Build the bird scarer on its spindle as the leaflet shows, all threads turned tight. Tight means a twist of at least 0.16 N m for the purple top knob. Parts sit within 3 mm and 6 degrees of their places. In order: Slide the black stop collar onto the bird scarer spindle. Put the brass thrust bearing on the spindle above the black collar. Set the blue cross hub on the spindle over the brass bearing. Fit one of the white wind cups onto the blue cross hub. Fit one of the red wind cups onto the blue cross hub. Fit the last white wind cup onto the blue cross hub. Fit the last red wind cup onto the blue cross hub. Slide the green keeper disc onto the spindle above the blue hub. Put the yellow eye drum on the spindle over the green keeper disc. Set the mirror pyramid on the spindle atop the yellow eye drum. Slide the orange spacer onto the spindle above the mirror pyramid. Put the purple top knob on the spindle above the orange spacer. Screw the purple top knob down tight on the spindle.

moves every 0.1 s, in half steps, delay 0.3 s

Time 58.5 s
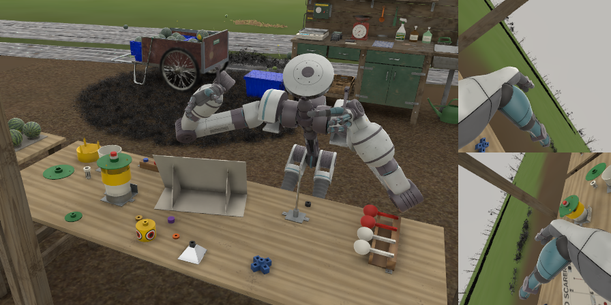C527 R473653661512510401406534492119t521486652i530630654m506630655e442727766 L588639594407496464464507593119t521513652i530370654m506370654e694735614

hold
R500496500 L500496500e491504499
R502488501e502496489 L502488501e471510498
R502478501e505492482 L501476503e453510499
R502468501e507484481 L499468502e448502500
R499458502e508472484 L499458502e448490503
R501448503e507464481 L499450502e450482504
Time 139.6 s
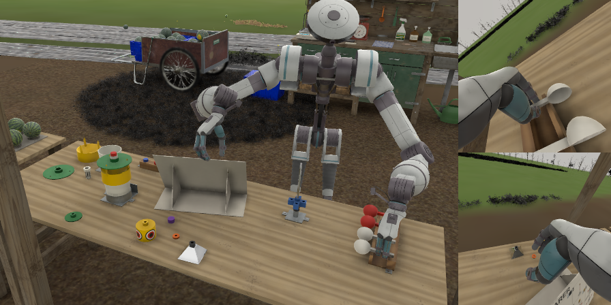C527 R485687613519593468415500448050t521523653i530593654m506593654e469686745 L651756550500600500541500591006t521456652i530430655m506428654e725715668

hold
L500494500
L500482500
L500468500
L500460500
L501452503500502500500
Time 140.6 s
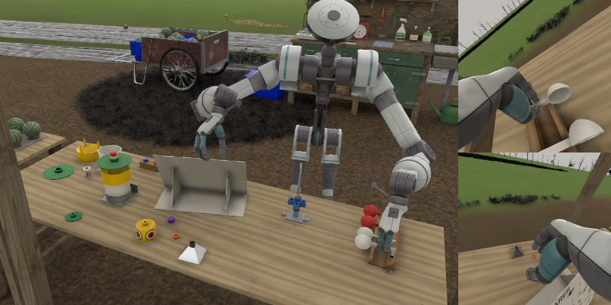C527 R485687613519593468415500448050t521523653i530593654m506593654e469686745 L651748550500600500542500591006t521456652i530430655m506429654e726713667

L487472625502538501500
L484486634502540501500
L480492636502542501500
L475490633502546501500
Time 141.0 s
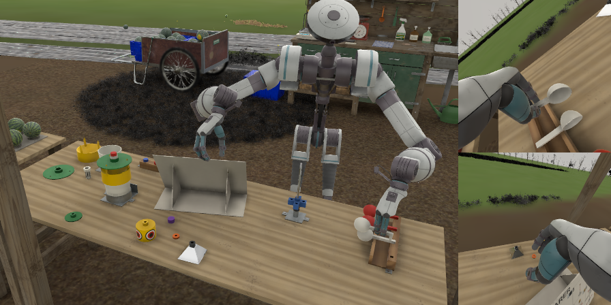C527 R485687613519593468415500448050t521523653i530593654m506593654e469686745 L650737562500600499555501583006t521456652i530430655m506429654e734710670

L469486632503548499500
L461484629503548499500
L450480624504548500500
L437478619503548502500
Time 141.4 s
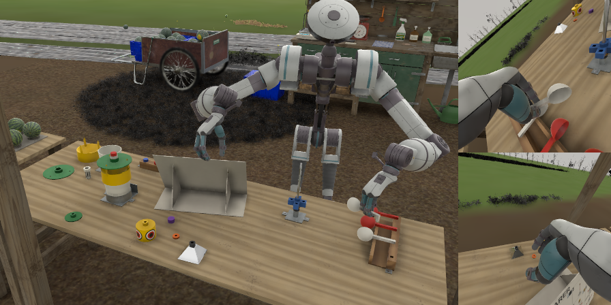C527 R485687613519593468415500448050t521523653i530593654m506593654e469686745 L646734589500600498577501563006t521456652i530430655m506429654e747709680

L422474609502548501500
L406474597502548501500
L392474581503548499500
L383476565503546499500
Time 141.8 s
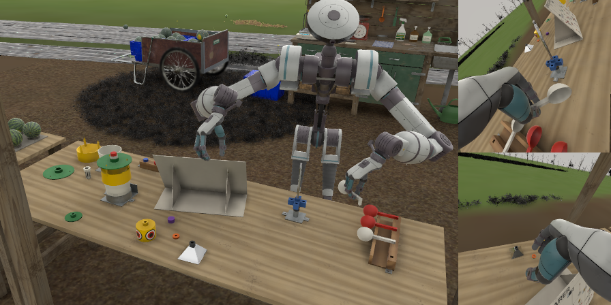C527 R485687613519593468415500448050t521523653i530593654m506593654e469686745 L636730615500600498594500534006t521456652i530430655m506429654e751708682

L374480553502544501500
L369490542502542501500
L370506534502538501500
L392528524502532501500
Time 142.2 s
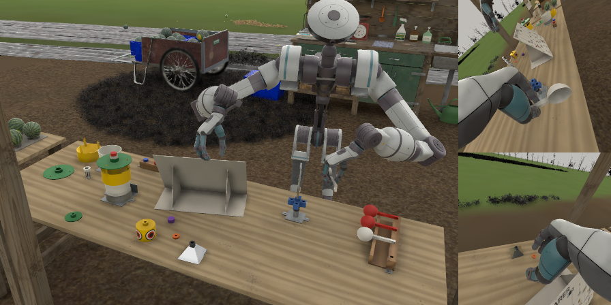C527 R485687613519593468414500448050t521523653i530593654m506593654e469686745 L616725632501600498600499502006t521456652i530430655m506429654e737711673

L429554514502524501500
L466560505499514502500
L490550501
L500528500
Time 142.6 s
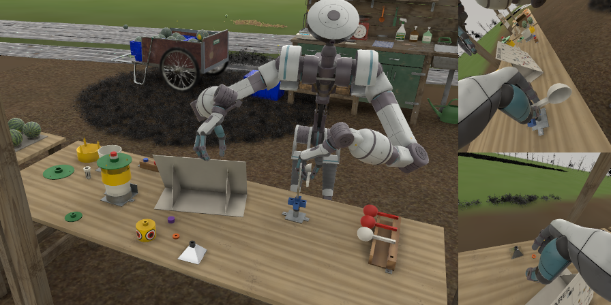C527 R485687613519593468414500448050t521523653i530593654m506593654e469686745 L591726639500600498597499475006t521456652i530430655m506429654e713714662

L502512501
hold
L500500500
hold
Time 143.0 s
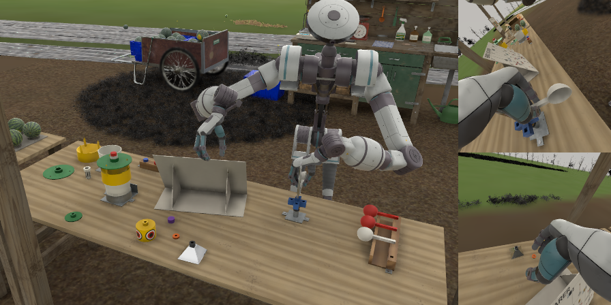C527 R486686613519593468415500448050t521523653i530593654m506593654e469686745 L586736640500600498595500469006t521456652i530430655m506429654e709718664

hold
hold
L500504500502500501500
L497510501503500502500
L497514501503498502500
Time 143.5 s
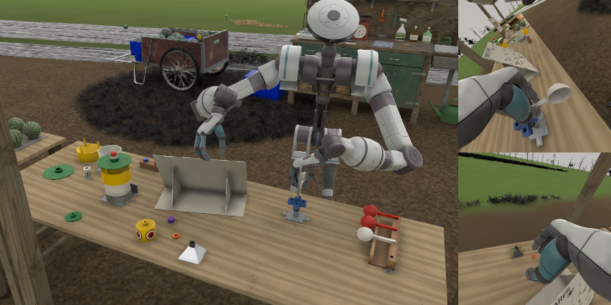C527 R485687613519593468415500448050t521523653i530593654m506593654e469686745 L586736640499600498595500469006t521456652i530430655m506429654e710718664

L497512501503498502500
hold
hold
hold
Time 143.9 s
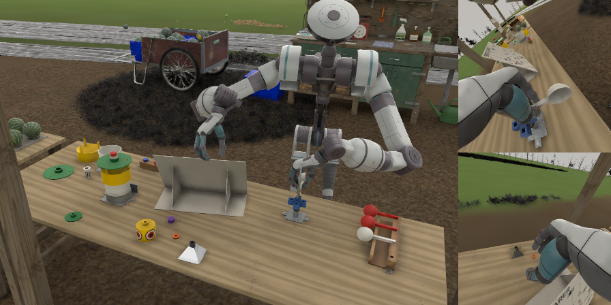C527 R485687613519593468415500448050t521523653i530593654m506593654e469686745 L586738640498600500595501469006t521456652i530430655m506429654e710719665

L500502500
L498506499500498500500
L498508499
L499506502
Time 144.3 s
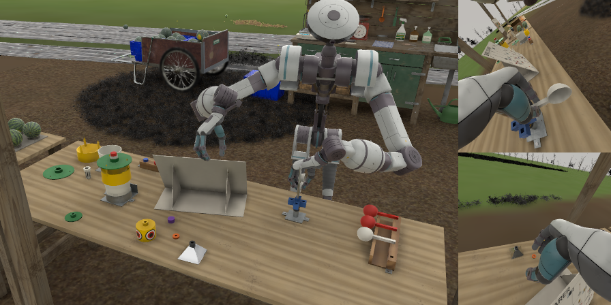C527 R485687613519593468415500448050t521523653i530593654m506593654e469686745 L586739640498600501595502470006t521456652i530430655m506429654e710719666

L500504500
L500504500
L500504500
L500504500
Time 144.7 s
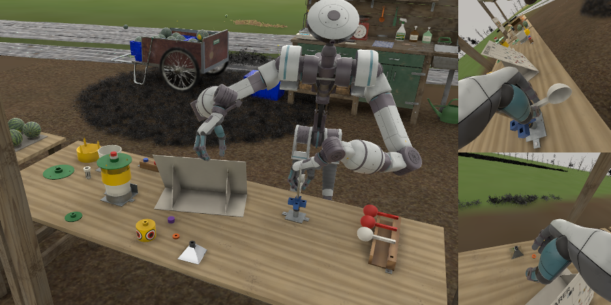C527 R485687613519593468415500448050t521523653i530593654m506593654e469686745 L585740640498600501596502471006t521456652i530430655m506429654e710720666

L500504500
L500506500
L500508500i500518492
L500510500
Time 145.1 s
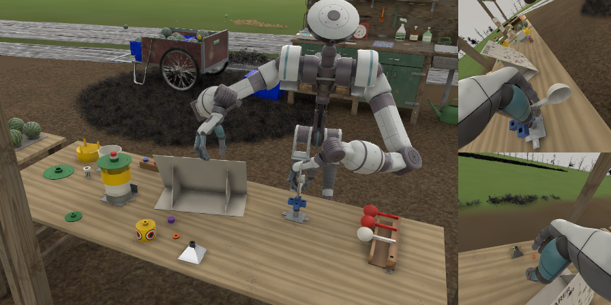C527 R485687613519593468415500448050t521523653i530593654m506593654e469686745 L585741640498600501596502471006t521456652i530430655m506429654e710720666

L500512500
L500512500
L500510500
L500510500
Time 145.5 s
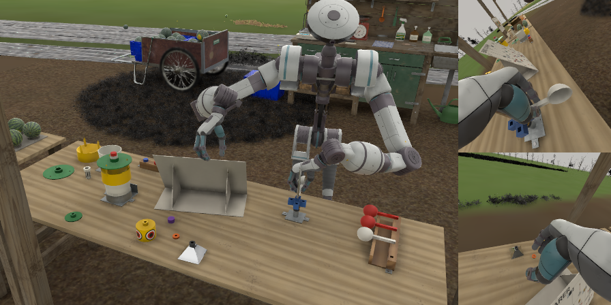C527 R485687613519593468415500448050t521523653i530593654m506593654e469686745 L585743640498600501596502471006t521456653i531430654m506428654e710721667

L500508500
hold
hold
Lt504474490
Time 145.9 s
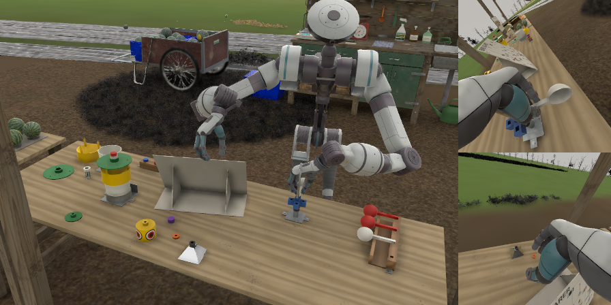C527 R485687613519593468415500448050t521523653i530593654m506593654e469686745 L585745640498600501596502471006t521456653i531430654m506428654e710721668

hold
L502500501502502501500
L502500501502504501500
L506500499500510500500
L508500498500514500500
L508500498501514498500
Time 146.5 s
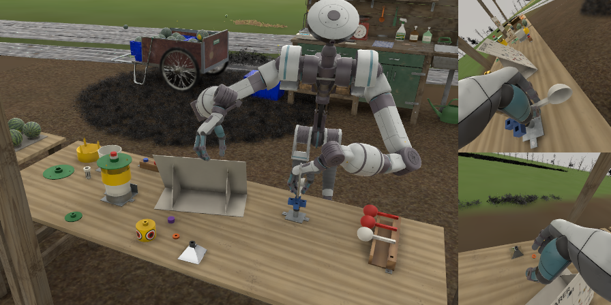C527 R485687613519593468415500448050t521523653i530593654m506593654e469686745 L585745640498600501595503470006t522456653i531430654m506429654e710721668

L506500499501510498500
L503500499500506500500
L502500501500504500500
L502500501
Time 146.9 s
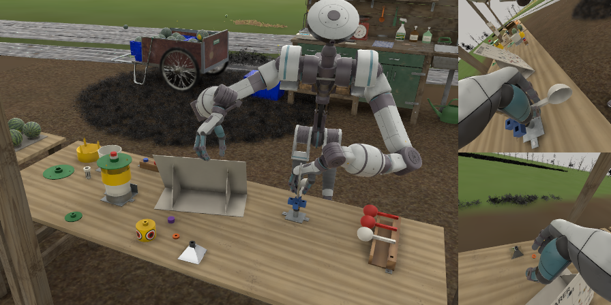C527 R485687613519593468415500448050t521523653i530593654m506593654e469686745 L587745639498600501593503463006t522456653i531430654m506429654e710720667

hold
Lt504476491i498517493
Lt502488496i499508497m500504498
Lt500501500i501500500m500500501
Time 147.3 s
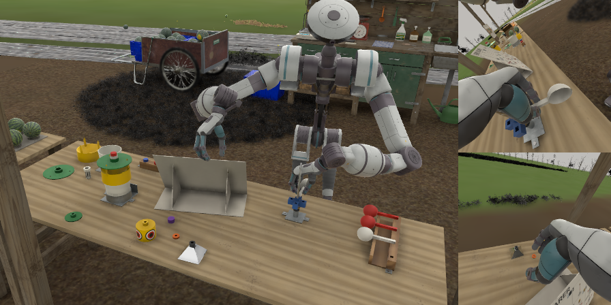C527 R485687613519593468415500448050t521523653i530593654m506593654e469686745 L587745639498600501592502460006t522456653i531430654m506429654e710720666

Li501500500m500499500
Li500499500m500499500
Lt500500499m500499500
Lt500501500i500499500m500498500
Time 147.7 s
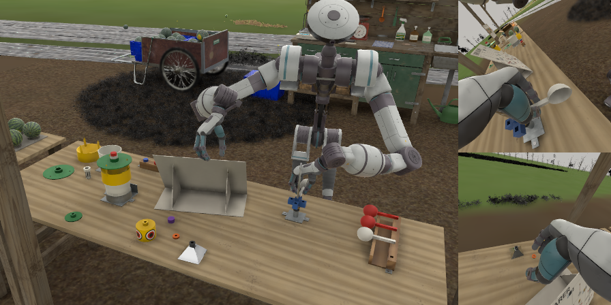C527 R485687613519593468415500448050t521523653i530593654m506593654e469686745 L587745639498600501592502460008t522457653i531429655m506428654e710720666

Lt500505500i500494500m500494500
Lt500507500i499490499m500493500
Lt500505500i499493499
Lt500502500i499497500
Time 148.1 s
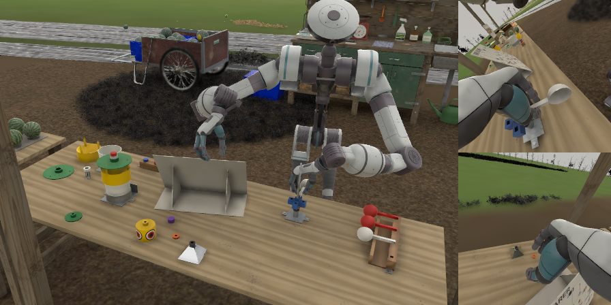C527 R485687613519593468415500448050t521523653i530593654m506593654e469686745 L587745639498600501592502460011t521459653i531428655m506427654e710720666

L500492500
L501480498
L504460498500496500500
L506442499500492500500
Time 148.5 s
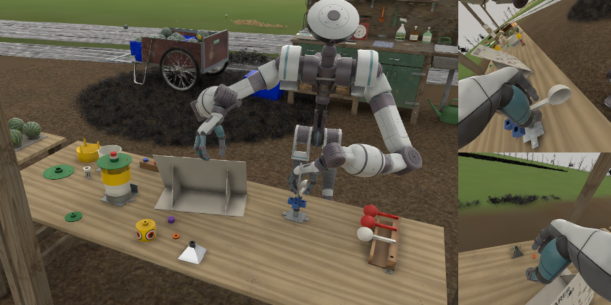C527 R485687613519593468415500448050t521523653i530593654m506593654e469686745 L587745639498600501592502460024t521465653i530420654m506420654e710720666

L530434490500482500500
L566438478500468500500
L601462467501456498500
L621492463501448498500
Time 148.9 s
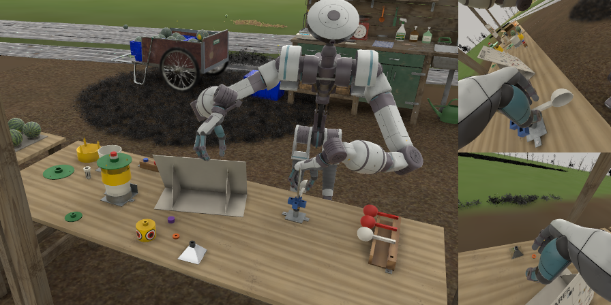C527 R485687613519593468415500448050t521523653i530593654m506593654e469686745 L588738639498600501593502462024t521465653i530420654m506420654e711718664

L628514463501442498500
L623526462501440498500
L618528463501440498500
L615530464499442497500
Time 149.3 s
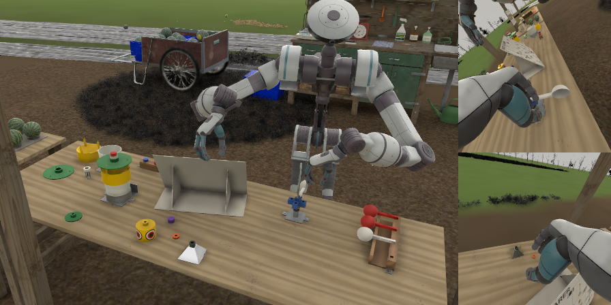C527 R485687613519593468415500448050t521523653i530593654m506593654e469686745 L606729633498600501599502490024t521465653i530420654m506420654e728714669

L616526462499442497500
L618520463499440497500e578476575
L621510463499440497500e573472572
L623502462499440497500
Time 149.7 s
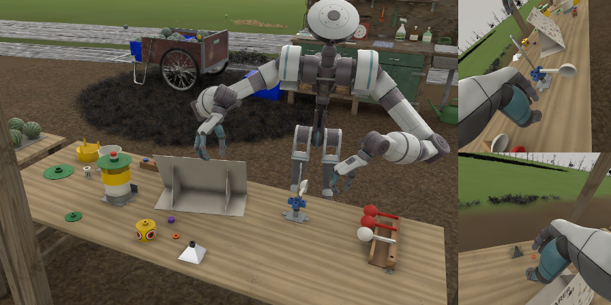C527 R485687613519593468415500448050t521523653i530593654m506593654e469686745 L630735626499600501595501532024t521465653i530420654m506420654e751711685

L627502460499442497500
L626510462499444497500
L606532468499452497500
L573558478501462498500
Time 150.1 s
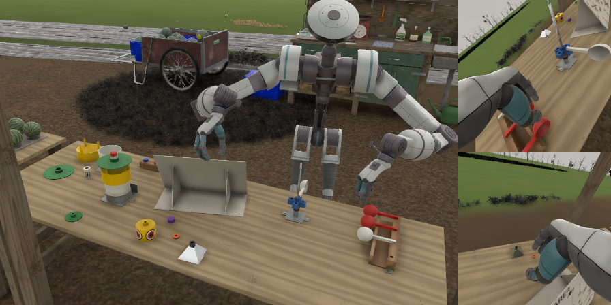C527 R485687613519593468415500448050t521523653i530593654m506593654e469686745 L655737618499600500573500568024t521465653i530420654m506420654e766704699

L538566489501476498500
L513552494499488497500
L501530498
hold
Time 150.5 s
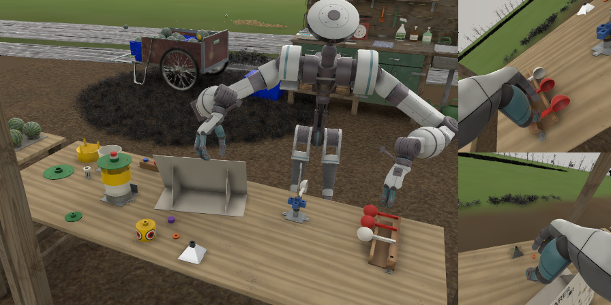C527 R486687613519593468415500448050t521523653i530593654m506593654e469686745 L677742611499600501546500589024t521465653i530420654m506420654e775699710

L499504502
hold
hold
hold
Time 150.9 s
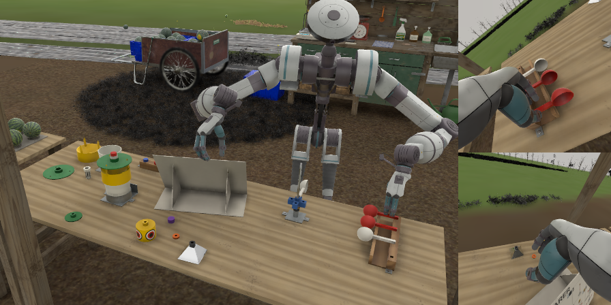C527 R485687613519593468415500448050t521523653i530593654m506593654e469686745 L678750610500600500541500591024t521465653i530420654m506420654e774702712

L500508500
L499516502
L498524503
L498526503
L499524502
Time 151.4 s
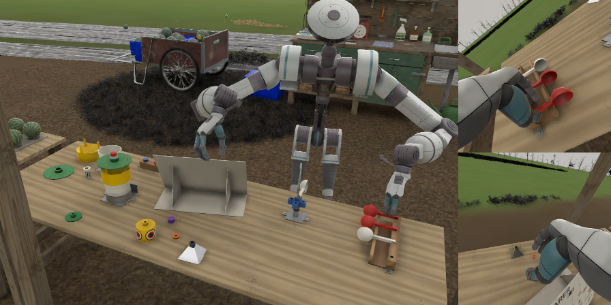C527 R485687613519593468415500448050t521523653i530593654m506593654e469686745 L678750611500600500541500591024t521465653i530420654m506420654e774703712

L502518501
L501510498
hold
L500500500
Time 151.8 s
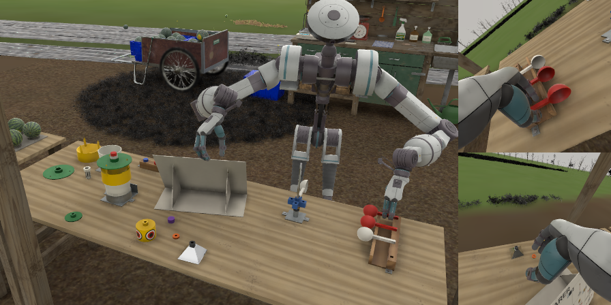C527 R485687613519593468415500448050t521523653i530593654m506593654e469686745 L678755611500600500541500591024t521465653i530420654m506420654e773705714

hold
Lt500499500i500501500m500502500
Lt500496500i500504500m500505500
L500502500i500504500
Li500505500m500505500
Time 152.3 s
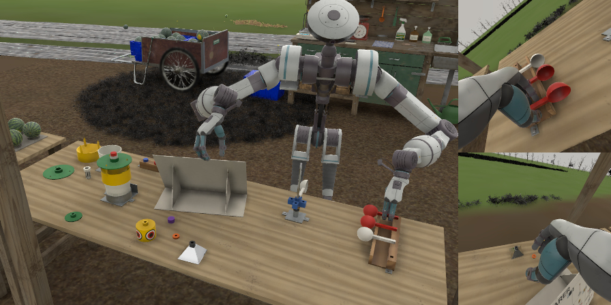C527 R485687613519593468415500448050t521523653i530593654m506593654e469686745 L678756611500600500541500591024t521465653i530420654m506420654e773705714

Lt500497500i500505500m500505500
Li500505500m500505500
Lt500497501i500505500m500505500
Lt500497501i500505500m500501500
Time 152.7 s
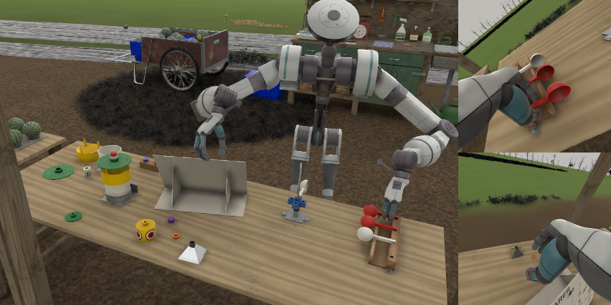C527 R485687613519593468415500448050t521523653i530593654m506593654e469686745 L678757611500600500541500591015t522461653i530425655m506426654e773705714

Lt500502500i500505500
Lt500494498i500503498m500503498
Lt501483494i499509496m501507497
Lt503472490i499514494m501510496
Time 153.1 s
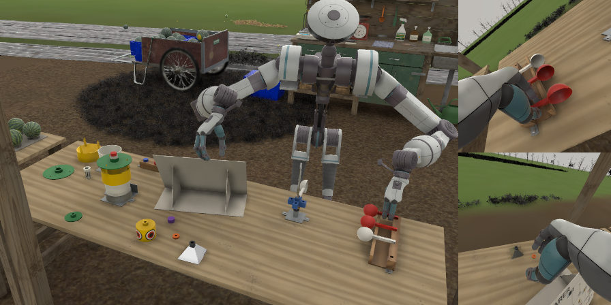C527 R485687613519593468415500448050t521523653i530593654m506593654e469686745 L678756611500600500541500591010t521459654i530430655m506428655e773705714

Lt503472490i499516494m501510496
Li499517493
Lt503474490m500511495
hold
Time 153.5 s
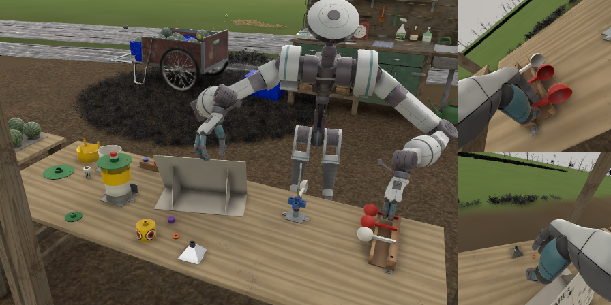C527 R485687613519593468415500448050t521523653i530593654m506593654e469686745 L678757611500600500541500591006t521457653i530431654m506429655e773705714

hold
hold
L500498500
L500488500
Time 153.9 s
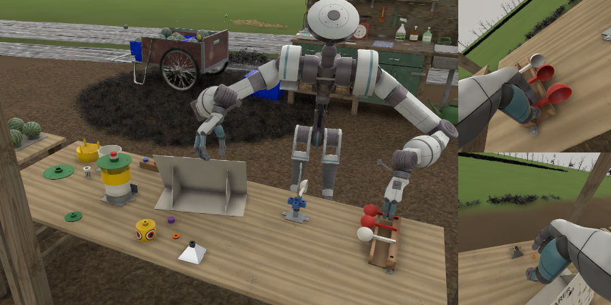C527 R485687613519593468415500448050t521523653i530593654m506593654e469686745 L678757611500600500541500591006t521457653i529431654m505430655e773705714

L500474500
L500462500
L500454500
L494446494
L486438484
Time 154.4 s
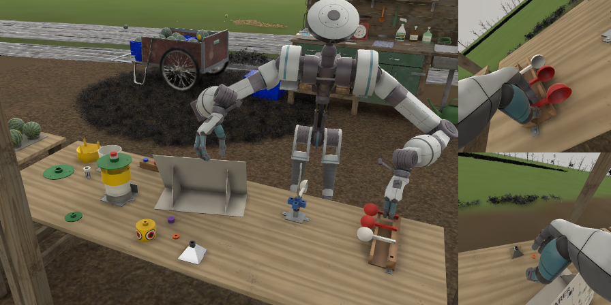C527 R485687613519593468415500448050t521523653i530593654m506593654e469686745 L678754611500600500541500591006t521457653i528431654m505430655e773704714

L464430463
L438428444
L416432428
L406440421
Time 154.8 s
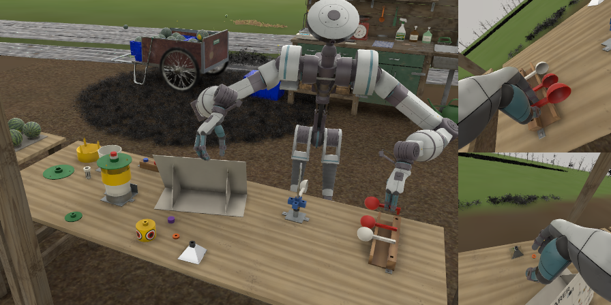C527 R485687613519593468415500448050t521523653i530593654m506593654e469686745 L677744610500600500541500591006t521457653i528431654m505430654e773702710

L397446423
L394450428
L388454434498502499500
L384458441
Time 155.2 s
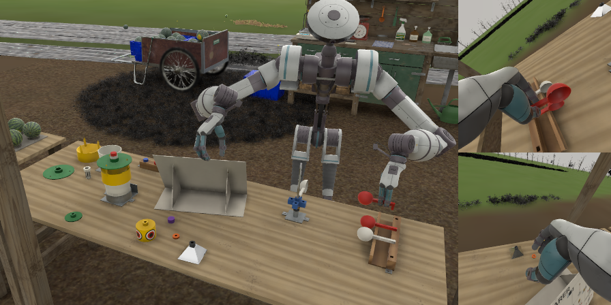C527 R485687613519593468414500448050t521523653i530593654m506593654e469686745 L662730597500600501541499591006t521457653i528431654m505430654e758708691

L378460449
L376462460
L373462472
L370466484
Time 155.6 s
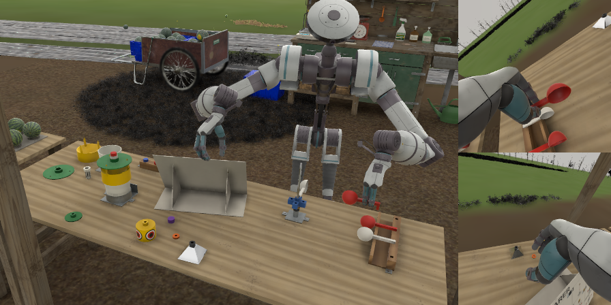C527 R485687613519593468414500448050t521523653i530593654m506593654e469685745 L639720583501600501542499591006t521457653i528431654m505430654e734711670

L367468496
L368472511
L369478531e402488471
L376484547498500499500
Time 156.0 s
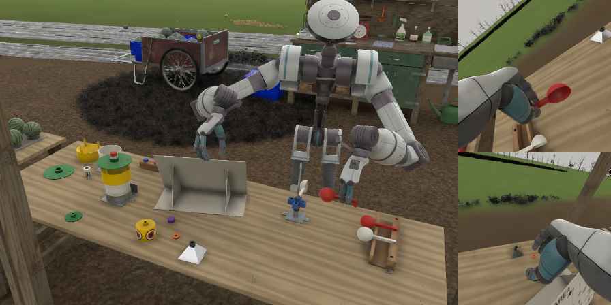C527 R485687613519593468414500448050t521523653i530593654m506593654e469685745 L614713576501600501541499591006t521457653i528431654m505430654e710709657

L386492568
L399502588
L419516605t502474490m501509496
L436526616e480512509
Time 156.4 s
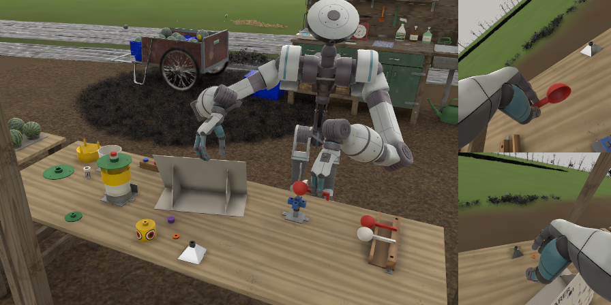C527 R485687613519593468414500448050t521523653i530593654m506593654e469686745 L587708581501600501541499591006t521457653i528431654m505430654e689706650

L456538621e501514510
L472546619e501528522
L483566617e499552542
L487572606500500500500e504554545
